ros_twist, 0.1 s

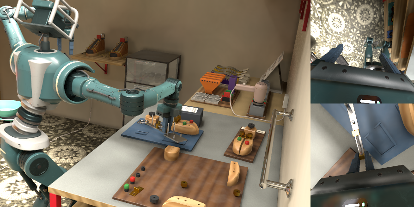R 371 -459 90, -3 5 -100, 99 -10 -3, 16. L 301 288 316, 0 0 -100, 0 -100 0, 110. Base. Camera -756 -1481 728, 68 66 -32, 72 -69 7

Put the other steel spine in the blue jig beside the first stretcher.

right_twist: {linear: {x: 0.114, y: 0.154, z: -0.079}, angular: {x: 0.07, y: -0.04, z: 1.27}}
right_gripper: {position: 0.007}
left_twist: {linear: {x: 0.000, y: 0.000, z: 0.000}, angular: {x: 0.00, y: 0.00, z: 0.00}}
left_gripper: {position: 0.110}
cmd_vel: {linear: {x: 0.000, y: 0.000}, angular: {z: 0.00}}
